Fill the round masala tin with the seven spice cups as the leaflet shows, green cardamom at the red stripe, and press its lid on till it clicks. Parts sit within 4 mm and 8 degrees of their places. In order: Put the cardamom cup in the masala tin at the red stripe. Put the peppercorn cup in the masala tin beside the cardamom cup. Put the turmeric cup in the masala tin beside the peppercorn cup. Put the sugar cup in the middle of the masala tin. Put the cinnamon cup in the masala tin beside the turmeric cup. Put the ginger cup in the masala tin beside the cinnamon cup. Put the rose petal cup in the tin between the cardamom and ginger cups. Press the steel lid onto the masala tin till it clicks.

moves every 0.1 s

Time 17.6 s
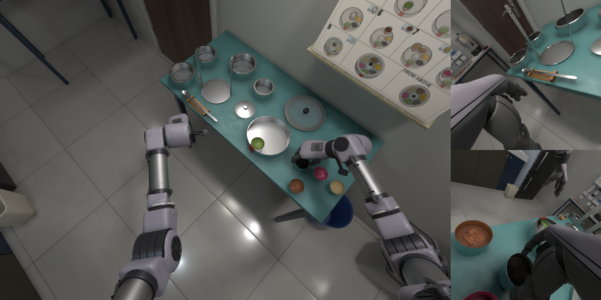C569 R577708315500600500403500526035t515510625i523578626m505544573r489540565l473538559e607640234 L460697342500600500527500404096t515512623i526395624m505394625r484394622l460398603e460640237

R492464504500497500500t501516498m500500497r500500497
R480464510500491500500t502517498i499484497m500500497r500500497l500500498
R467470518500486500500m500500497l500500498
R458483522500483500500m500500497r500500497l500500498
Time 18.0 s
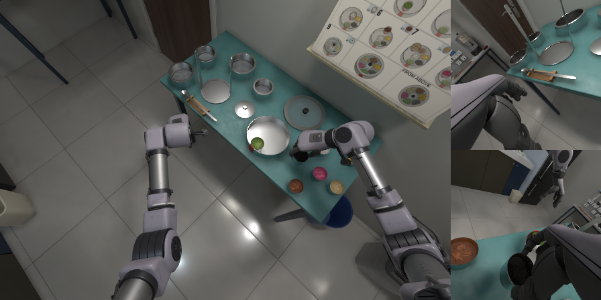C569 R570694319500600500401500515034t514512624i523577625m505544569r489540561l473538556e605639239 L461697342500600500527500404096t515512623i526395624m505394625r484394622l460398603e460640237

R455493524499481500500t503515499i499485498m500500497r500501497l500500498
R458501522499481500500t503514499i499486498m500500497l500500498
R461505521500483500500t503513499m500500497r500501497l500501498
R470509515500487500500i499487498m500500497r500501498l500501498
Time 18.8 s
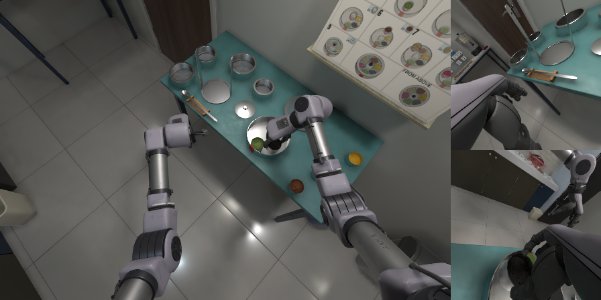C569 R547697330500600500402500481035t515511624i523577625m505545563r488543556l472539552e574643259 L460697342500600500527500404096t515512623i526395624m505394625r484394622l460398603e460640237

hold
R500500500t502513499i499488498l500501499
hold
R499500500
R497500500
R497501500
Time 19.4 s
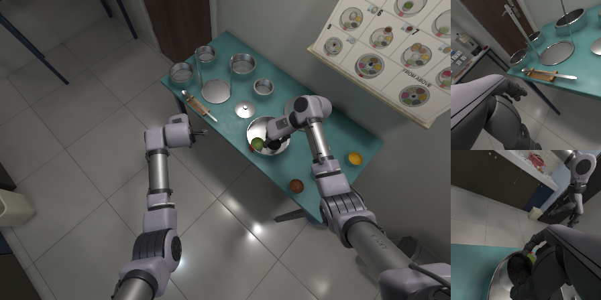C569 R546697330500600500402500481035t515511624i523577625m505545563r488543556l472540550e574643259 L460697342500600500527500404096t515512623i526395624m505394625r484394622l460398603e460640237

R499502500
R500505500
R500510500
R500515500
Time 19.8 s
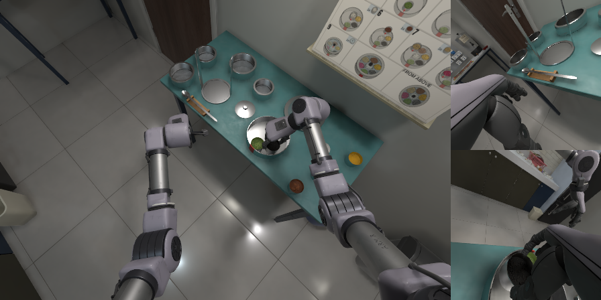C569 R546700330500600500402500481035t515511624i523577625m505545563r488543556l472540550e573643259 L460697342500600500527500404096t515512623i526395624m505394625r484394622l460398603e460640237

R500518500
R499518500
R498517499
R498515499t501507500i499494500
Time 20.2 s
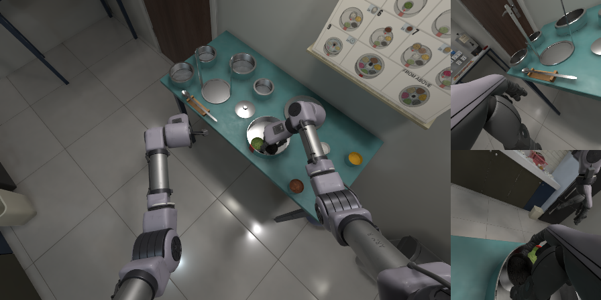C569 R546708330500600500402499481035t515511624i523577625m505545563r488543556l472540550e571643260 L460697342500600500527500404096t515512623i526395624m505394625r484394622l460398603e460640237

R499510499t500501500i500500501
R500506500t500499500i500501500
Rt500499500
Rt500499500i500500499
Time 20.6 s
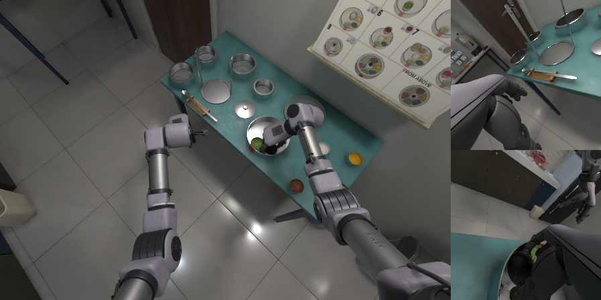C569 R546710330500600500402500481038t514509624i523579626m505545563r488543556l472540550e570643261 L460697342500600500527500404096t515512623i526395624m505394625r484394622l460398603e460640237

Rt500499500i500501500
Rt500496500i500504500
hold
R500494500t500498500i500504500m500499503r500499502l500499502
R500484500t500501500m500499505r500498504l500499504
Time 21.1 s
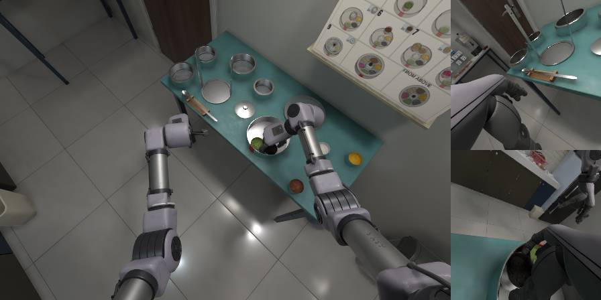C569 R546708330500600500402500481043t514506624i524583626m505544564r488542557l472540551e570643261 L460697342500600500527500404096t515512623i526395624m505394625r484394622l460398603e460640237

R509476499500503500500r500498504l500499504
R524474497500509500500m500500506r500499505l500499504
R539479495500514500500t500497500i500505500m500500505r500499505l500499504
R549487493500518500500m500500505r500500505l500499504
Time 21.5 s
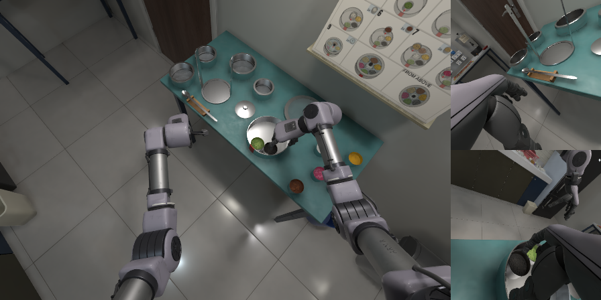C569 R556699329500600500400500495044t514506624i524587626m505544571r489540563l473538557e581644255 L460697342500600500527500404096t515512623i526395624m505394625r484394622l460398603e460640237

R553494493500520500500m500500503r500500504
R555498493500520500500m500500502l500499502
R554500494500520501500t501499500
R554501494500520501500
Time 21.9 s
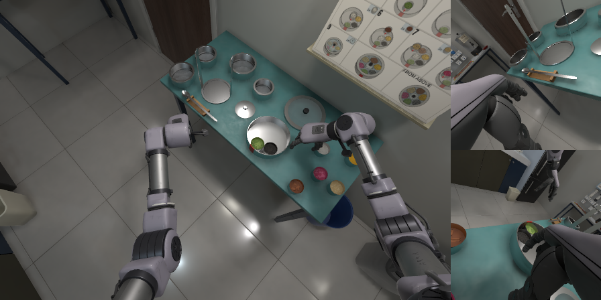C569 R579698326500600500403500524047t515504624i524589626m505544574r489540566l473537559e603638245 L460697342500600500527500404096t515512623i526395624m505394625r484394622l460398603e460640237

R555501494500521500500
R554500493500520500500
R553500493500520500500
R554500493500520500500
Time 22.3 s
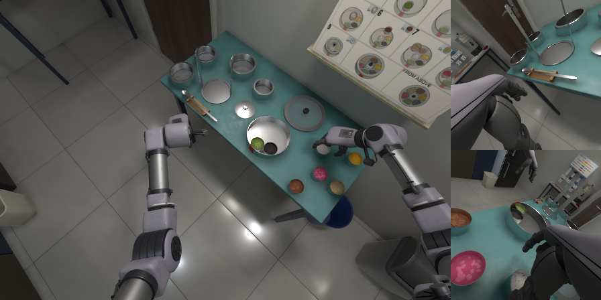C569 R601698323500600500414500551047t515504624i524589626m505544574r489540566l473537559e621627237 L460697342500600500527500404096t515512623i526395624m505394625r484394622l460398603e460640237

R554500494500520500500
R554501494500520500500
R552503494500520500500
R550507494501519499500
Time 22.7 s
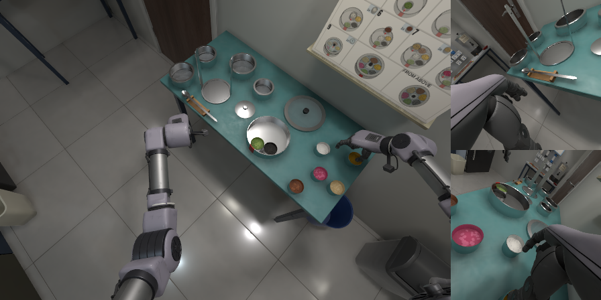C569 R623699321499600500432500573047t515504624i524589626m505544574r489540566l473537559e632615234 L460697342500600500527500404096t515512623i526395624m505394625r484394622l460398603e460640237

R543511495501516499500
R528515496500511500500
R514514498
R505508499500502499500
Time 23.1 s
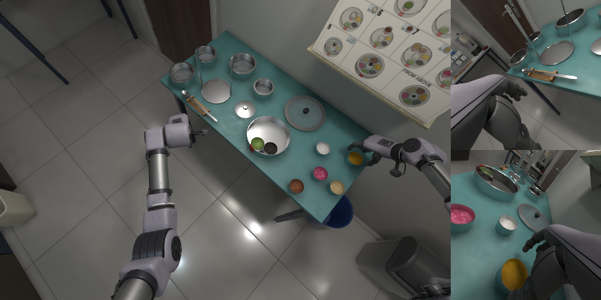C569 R634704320499600500442500582047t515504624i524589626m505544574r489540566l473537559e632615234 L460697342500600500527500404096t515512623i526395624m505394625r484394622l460398603e460640237

hold
hold
hold
R501509501t500503500i500497500
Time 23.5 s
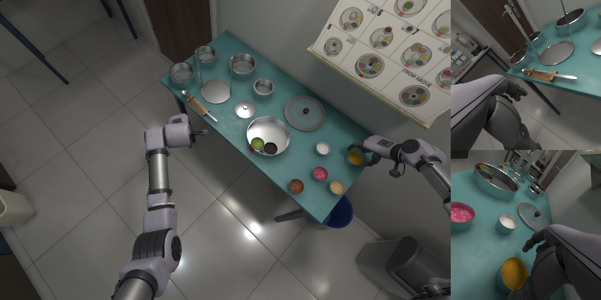C569 R634704319500600500443500582047t515504624i524589626m505544574r489540566l473537559e632615233 L460697342500600500527500404096t515512623i526395624m505394625r484394622l460398603e460640237

R501517501t500506500i500494500
R499518500t500509500i499491500
R500513500t500501500i500498500
R501506500t500506500i500494500m500500499r500500499l500500499
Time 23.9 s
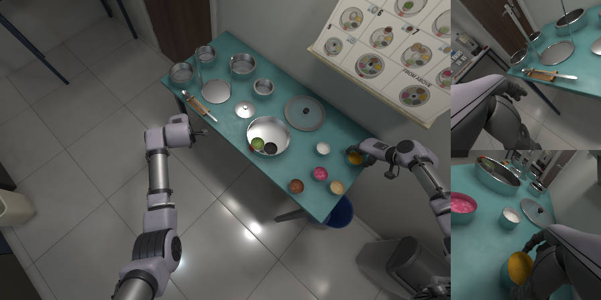C569 R634711320500600500443500582038t515510624i524582626m505544574r489540566l473537559e627621236 L460697342500600500527500404096t515512623i526395624m505394625r484394622l460398603e460640237

Rt500512499i499488499m500500497r500500497l500500497
Rt501517499i499484498
Rm500500497r500500497
R500499500t502516498i499484497m500500497r500500497l500500498
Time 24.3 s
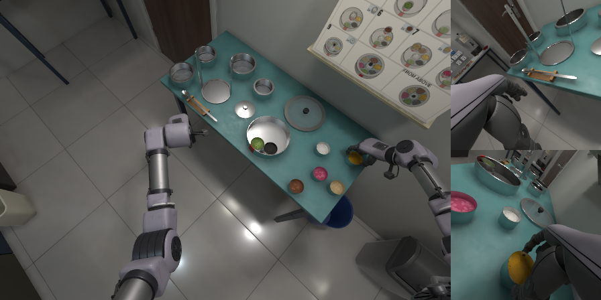C569 R634711320500600500443500582033t514513625i523579626m505544570r489540562l473537556e627621236 L460697342500600500527500404096t515512623i526395624m505394625r484394622l460398603e460640237

R500493500m500500497l500500498
R499485500m500500497r500500497l500500498
R498473501500501500500m500500497r500501497l500500498
R493465502500503500500
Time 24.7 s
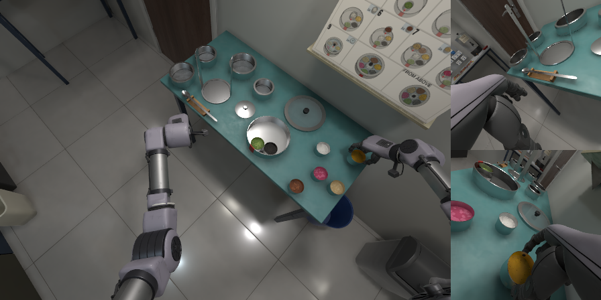C569 R633703320501600500444500583033t514513624i523579626m505544567r488541559l473537554e631616233 L460697342500600500527500404096t515512623i526395624m505394625r484394622l460398603e460640237

R479465505500508500500i499485498m500500497r500501497l500501498
R463472509499514501500
R452483511500517502500
R449491512501519501500t503514499i499486498m500501498r500501499l500501499
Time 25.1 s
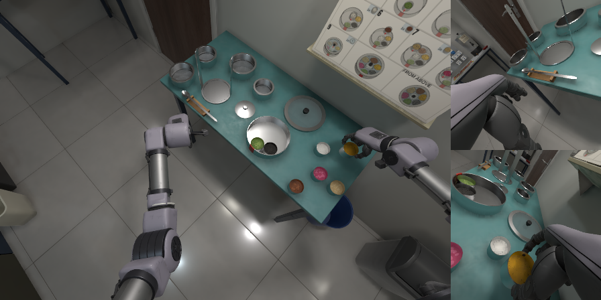C569 R618693323500600499460501592033t514513624i523579626m505544564r488542556l473538552e636610228 L460697342500600500527500404096t515512623i526395624m505394625r484394622l460398603e460640237

R450497512501519500500t503513499i499487498
R450499513500520500500l500501499
R451500514500520500500t502512498l500501499
R452500513501519500500i499488498
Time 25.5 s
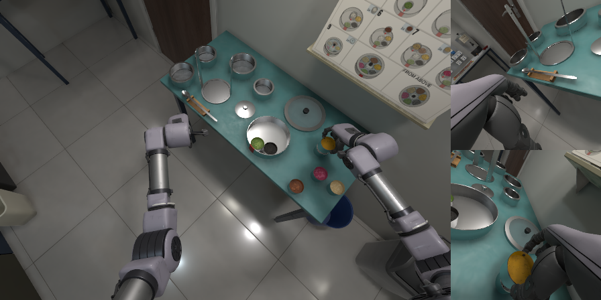C569 R598692329500600499488500599034t515513624i523579626m505545563r488543556l472539551e618632225 L460697342500600500527500404096t515512623i526395624m505394625r484394622l460398603e460640237

R452500513501519500500t502512499l500501499
R451500513500519499500
R451500513500519499500t502514499i499487498
R452501512500519499500
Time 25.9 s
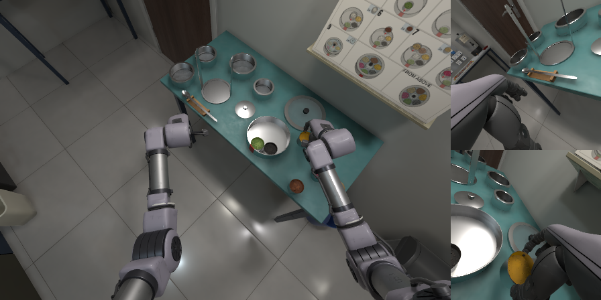C569 R577692334499600500515500599034t515513624i523579625m505545563r488543556l472540550e588649228 L460697342500600500527500404096t515512623i526395624m505394625r484394622l460398603e460640237

R455504511500518500500t502515498i499486498
R458506510500516500500
R468510508500512499500
R478512505500508499500
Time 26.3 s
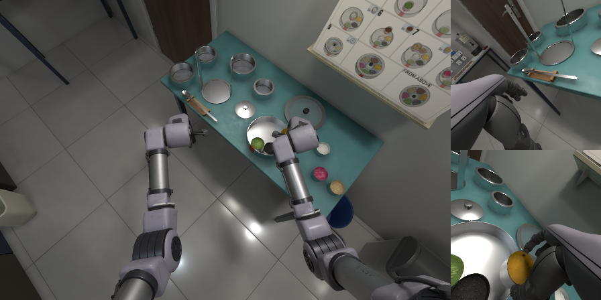C569 R561695338500600500536500593034t515513624i523579626m505545563r488543556l472540550e563653233 L460697342499600500527500404096t515512623i526395624m505394625r484394622l460398603e460640237

R491509502
R498503501t502513498i499487498
hold
hold
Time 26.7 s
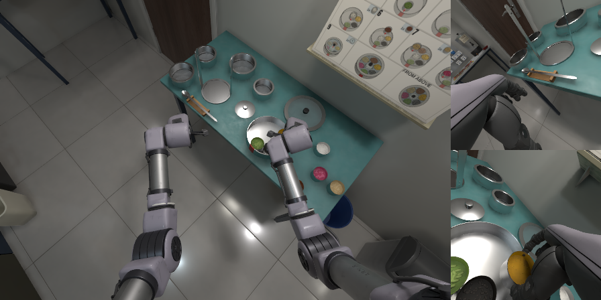C569 R560697338500600500537500593034t515513624i523579626m505545563r488543556l472540550e560653234 L460697342500600500527500404096t515512623i526395624m505394625r484394622l460398603e460640237

R500502500
R501504500t502514499
R501508500
R501512500
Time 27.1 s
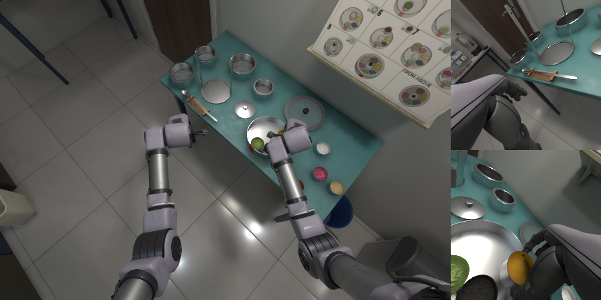C569 R560699338500600500537500593034t515513624i523579626m505545563r488543556l472540550e560653234 L460697342500600500527500404096t515512623i526395624m505394625r484394622l460398603e460640237

R500517500
R500519500
R501519500
R501517500t501511499i499490499
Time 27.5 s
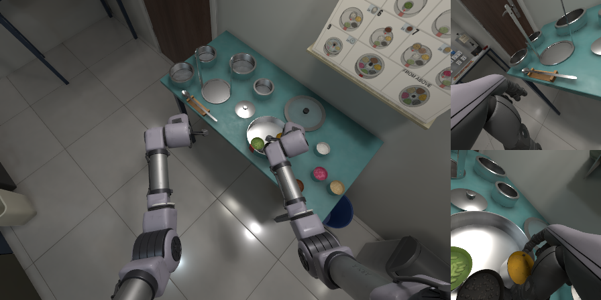C569 R560707338500600500537500593034t515513624i523579626m505545563r488543556l472540550e560653234 L460697342500600500527500404096t515512623i526395624m505394625r484394622l460398603e460640237

R501512500t501504500i500497500
R500507500t500499500i500501500
R500503500
Rt500499500
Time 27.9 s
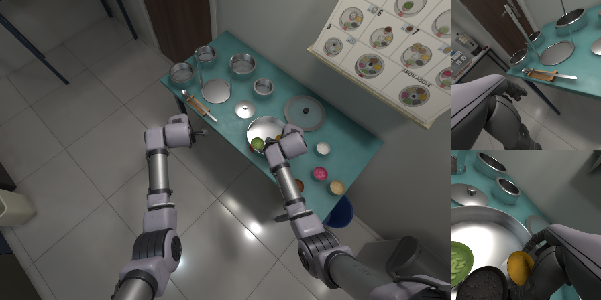C569 R560710338500600500537500593037t515510624i524581626m505545563r488543556l472540550e560653235 L460697342500600500527500404096t515512623i526395624m505394625r484394622l460398603e460640237

Rt500499500i500501500
Rt500497500i500503500
Rt500496500i500504500
R500499500t500497500m500500502r500499502l500499501
R500491500t500499500i500501500m500499506r500499505l500499504
R502482499r500499505l501498507
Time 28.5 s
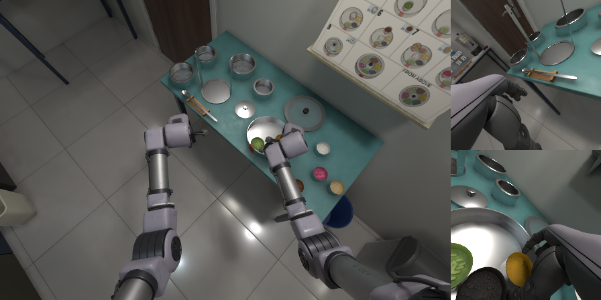C569 R560707338500600500537500593042t515507624i524584626m505544566r488542559l472539553e560653234 L460697342500600500527500404096t515512623i526395624m505394625r484394622l460398603e460640237

R512476498500495500500t500501500m500500506r500499506l500498507
R524475496500490500500t500498500i500502500m500500506r500499505
R535481495500486500500t500496500i500505500r500499504
R542489493499483500500r500499503l500500501
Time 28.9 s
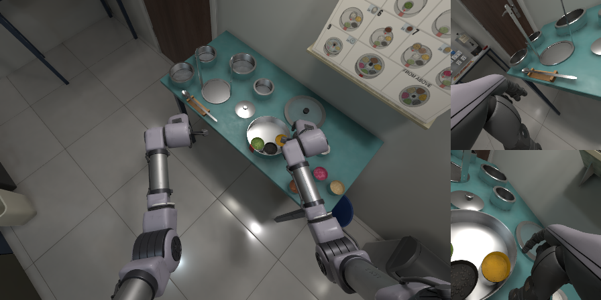C569 R571699336500600500523500597045t515505624i524587626m505544573r489540565l473537558e571653232 L460697342500600500527500404096t515512623i526395624m505394625r484394622l460398603e460640237

R544496493499481500500l500500501
R545498493500481500500m500500501r500500501
R543500493500481500500
R543502493500482501500
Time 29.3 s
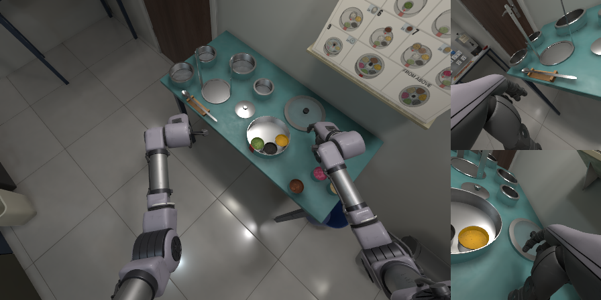C569 R589698333501600500495500600047t515504624i524589626m505544574r489540566l473538559e596646229 L460697342500600500527500404096t515512623i526395624m505394625r484394622l460398603e460640237

R541505494500483501500
R537508494500485501500
R528513495500488500500
R517514497500493500500
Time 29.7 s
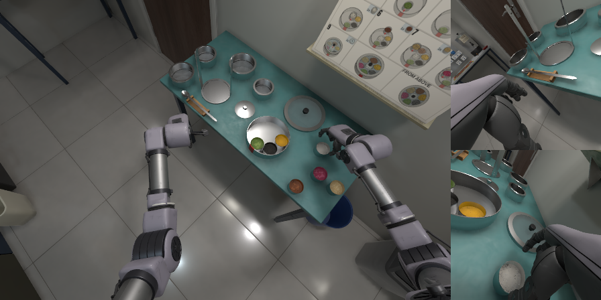C569 R603702331500600500476500597047t515504624i524589626m505544574r489540566l473538559e613636229 L461697342500600500527500404096t515512623i526395624m505394625r484394622l460398603e460640237

R507510499
R502504500500499500500
hold
hold
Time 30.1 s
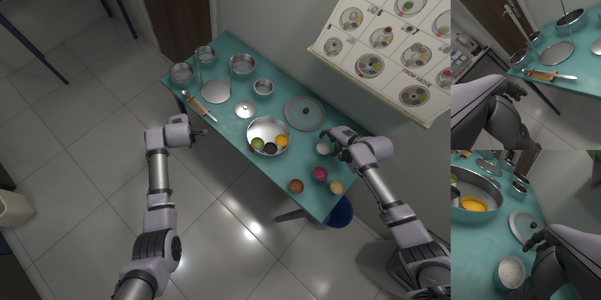C569 R604704331500600500474500597047t515504624i524589626m505544574r489540566l473538559e613636229 L460697342500600500527500404096t515512623i526395624m505394625r484394622l460398603e460640237

R499509500t500501500i500498500
R499517500t500505500i499495500
R499518500t500508500i499492500
R500513500t500510500i499495500
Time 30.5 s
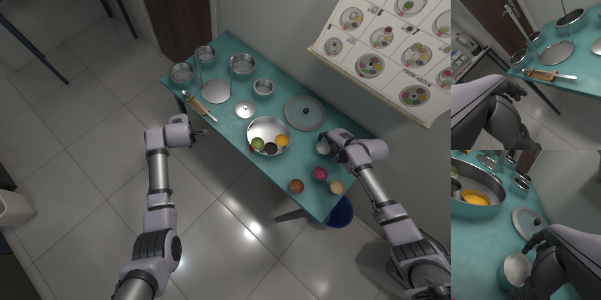C569 R604710331500600500474500597039t515509624i524583626m505544574r489540566l473538559e610638230 L460697342500600500527500404096t515512623i526395624m505394625r484394622l460398603e460640237

Rt500503500i499495500
R500502500t500503500i499496500
Rt500502500
Rt500498500i500501500
R500499500t501504500i500495500m500500499r500500499
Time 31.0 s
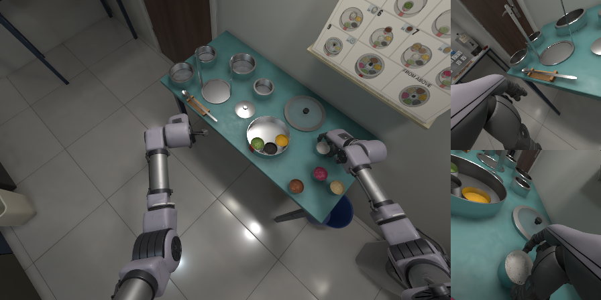C569 R604711331500600500474500597036t515511624i524581626m505544574r489540566l473538559e609639231 L460697342500600500527500404096t515512623i526395624m505394625r484394622l460398603e460640237

R500493500t501510499i499488498m500500497r500500497l500500498
R500485500t501516498i499483497
R498473501500497500500m500500497r500500497l500500497
R492465502500494501500t502517498i499484498m500500497r500500497
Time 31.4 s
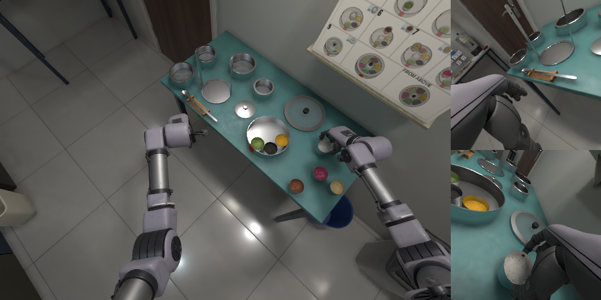C569 R603703331500600500472500596033t514513624i523578625m505544571r489540563l473538557e612636230 L460697342500600500527500404096t515512623i526395624m505394625r484394622l460398603e460640237

R483466505500489501500t502516498i499485498m500500497l500500498
R475474507500484500500t502514499i499486498m500500497r500500497l500500498
R470483509500481500500t502512499i499488498m500500497r500500497l500500498
R470490508500481500500t502510499i499490498m500500497l500500498
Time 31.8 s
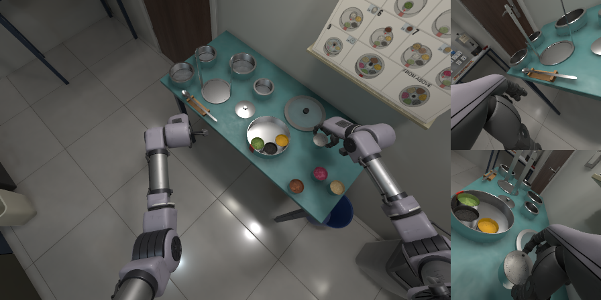C569 R593693334500600500451500587033t514513624i523578626m505544567r489540559l473538554e615634233 L460697342500600500527500404096t515512623i526395624m505394625r484394622l460398603e460640237

R471495508500481501500t502508499i499492499m500500497r500501497l500501498
R469497508500480501500t502507499i499493499m500500497
R469499509500480500500t502507500m500501499r500502499
R470500508500481500500t502509499i499492499l500501499
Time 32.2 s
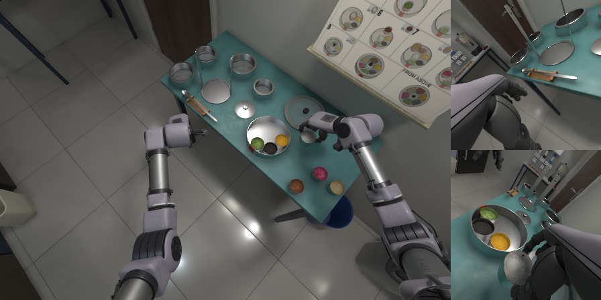C569 R580692338500600500429500570034t515512624i523578626m505544564r488542557l473538553e606638240 L460697342500600500527500404096t515512623i526395624m505394625r484394622l460398603e460640237

R471500507499481500500t502510500i499491499m500501500r500501500
R471499508500481500500t501511499i499490499m500500499r500501499l500501499
R470499509500481500500t501511499l500501499
R470500508500481500500m500500499
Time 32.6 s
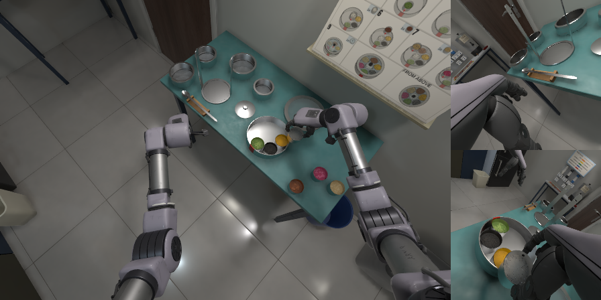C569 R568692341500600500412500548033t514513624i523578626m505545564r488543556l472540552e595641250 L460697342500600500527500404096t515512623i526395624m505394625r484394622l460398603e460640237

R471500508500481500500t502510499
R471500508500481500500
R470501508499481500500t502509500i499491499
R470502508499481500500t501508500
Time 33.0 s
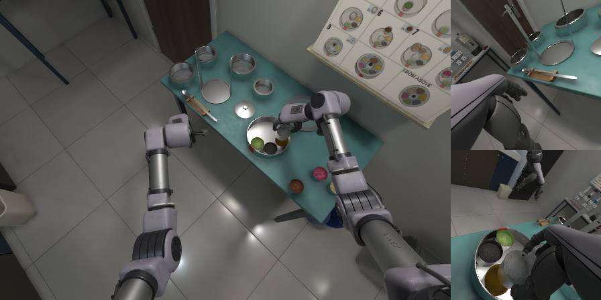C569 R556693344500600500402500522034t515513624i523578626m505545563r488543556l472540551e583640260 L460697342500600500527500404096t515512623i526395624m505394625r484394622l460398603e460640237

R471503508500482500500
R475505507500483500500
R480509505500487500500t501511499i499490499
R486511504500491500500
